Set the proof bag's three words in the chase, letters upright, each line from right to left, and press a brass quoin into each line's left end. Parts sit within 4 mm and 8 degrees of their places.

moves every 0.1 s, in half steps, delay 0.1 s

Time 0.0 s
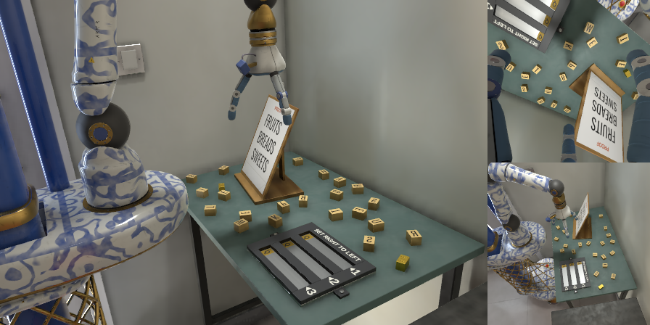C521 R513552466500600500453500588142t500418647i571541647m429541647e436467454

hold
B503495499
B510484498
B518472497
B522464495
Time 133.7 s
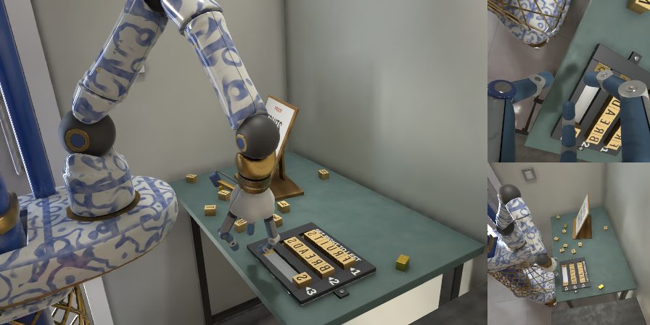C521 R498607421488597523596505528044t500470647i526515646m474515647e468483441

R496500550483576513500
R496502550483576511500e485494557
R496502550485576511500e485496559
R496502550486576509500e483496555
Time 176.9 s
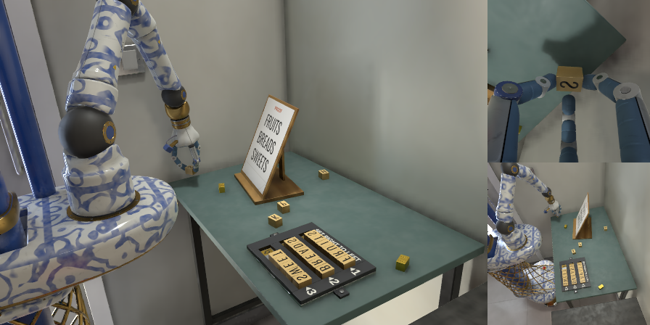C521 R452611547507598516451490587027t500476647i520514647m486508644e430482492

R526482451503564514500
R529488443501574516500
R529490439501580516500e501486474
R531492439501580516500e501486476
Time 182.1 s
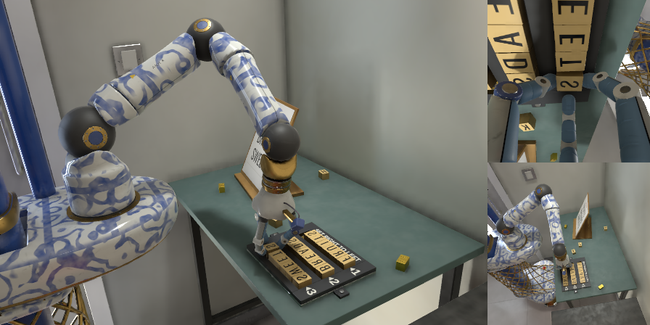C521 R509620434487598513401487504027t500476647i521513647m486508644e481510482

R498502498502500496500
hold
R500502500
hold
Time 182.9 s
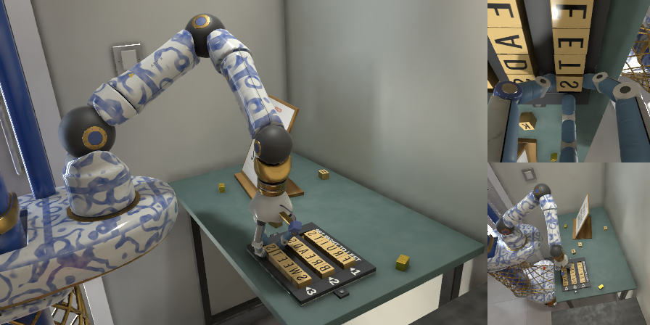C521 R509620433492599515400491504027t500476646i521513647m486508644e481509480

hold
R500500500
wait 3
Rt500504499i495494498
Rt500502499i498497499
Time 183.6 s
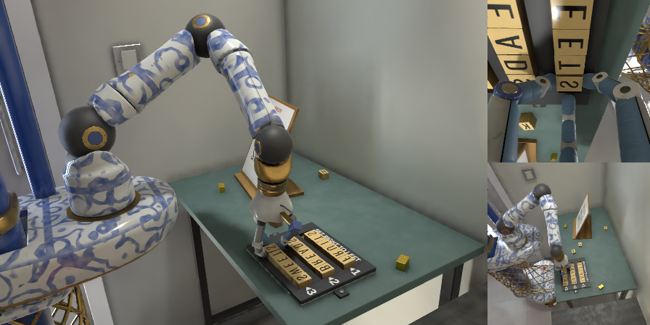C521 R509620433492599515400491504027t500476647i521513647m486508644e481509480

Rt500499500i501500500
Rt500499500m499501500
Rt500498500i502501500m498501500
Rt500497500i502501500m497502500
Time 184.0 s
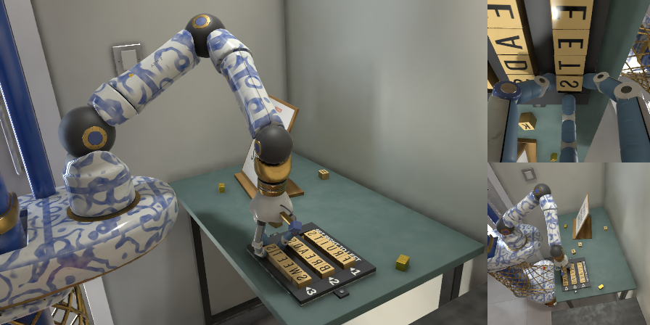C521 R509620433492599514400491504029t500475647i522514647m486508644e481509480

Rt500495500i504502500m495503501
Rt500495500i505501500m493504502
Rt500495500m493504502
Ri504500500m494503501
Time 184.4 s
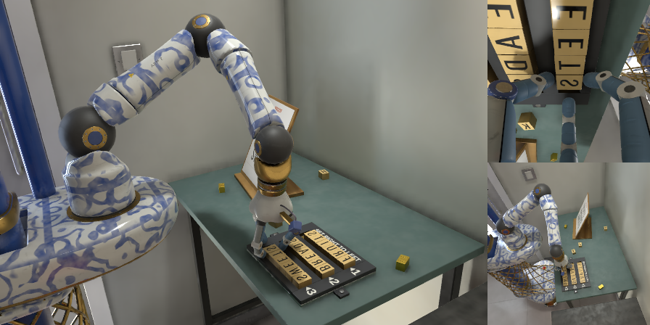C521 R509620433492599514400491504040t500470646i525515647m479512646e481509480

Rm496502501
R500496500
R502492498i501500500
R504482498500498500500t500503500i495498499m504498499
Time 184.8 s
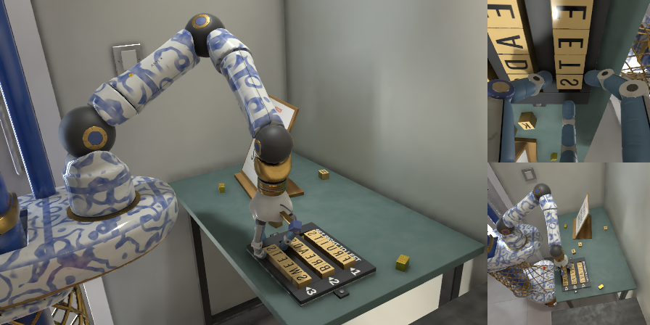C521 R509619433492599514400491504045t500468646i527515647m475514646e481508480

R510474496500494498500t500505499i493497498m505497498
R526468493498484496500t500499500i500501500m499501500
R549466488496472492500t500500501i502501501
R571470483495458488500
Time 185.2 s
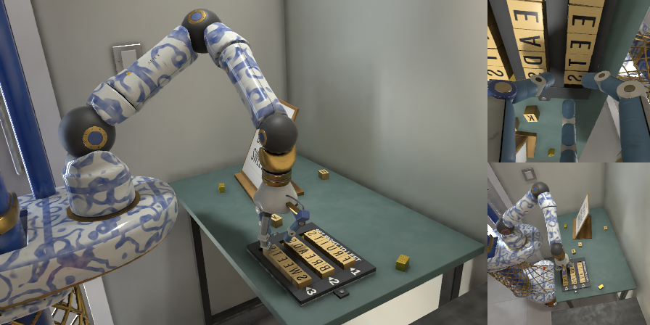C521 R513614432493599513400494495040t500470646i524514646m477513646e480506480

R589476480495448486500
R599484477493442486500
R601492475489438487500e529528479
R603496475489438487500e531534477
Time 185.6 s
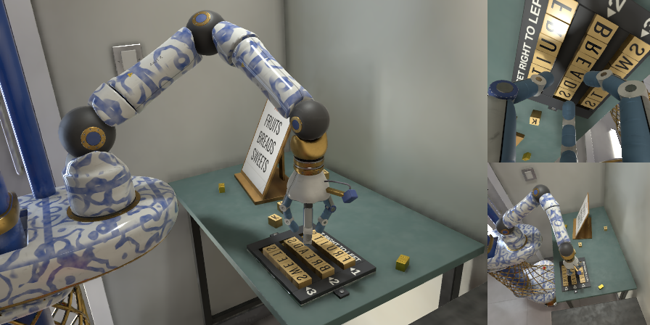C521 R532609427498600507409501458043t500471647i526515647m475515646e483507475

R605500475489438487500
R603504475487438487500
R603506475484438489500
R603510477484438491500
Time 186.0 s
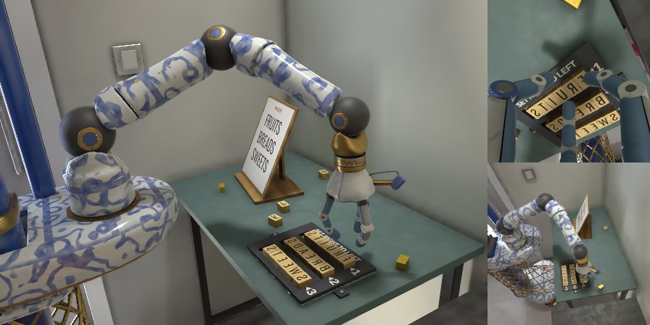C521 R557609421505600497443500418043t500471647i526515647m475515646e492518467

R599514477484440491500
R585518480486450493500
R567518483490460494500
R545516488494474496500
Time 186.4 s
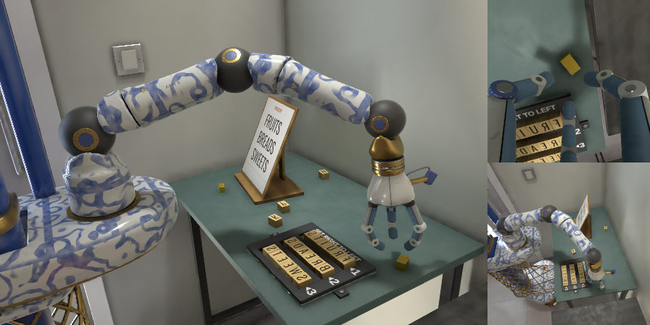C521 R575613417511599490477493403043t500471647i526515647m475515646e498529458

R522510493496486498500
R508506498498494498500
hold
hold
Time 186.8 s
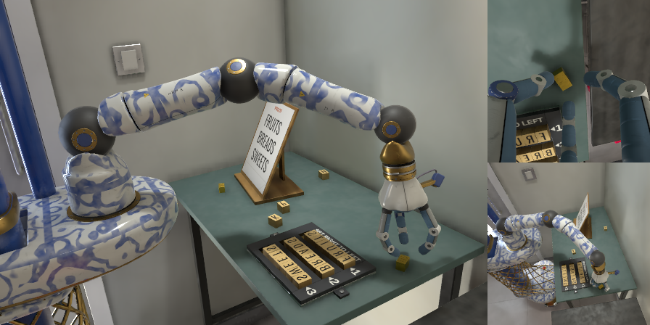C521 R578614416513599489483491402043t500471647i526515647m475515646e499531456

R502508498
R504518496
R504528496
R504530498
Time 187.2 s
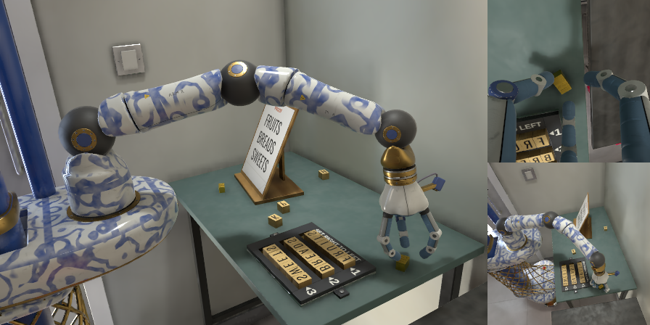C521 R579618416513599489483491402043t500471647i526515647m475515646e500534455

R502526498
R502518496
R502508498
hold
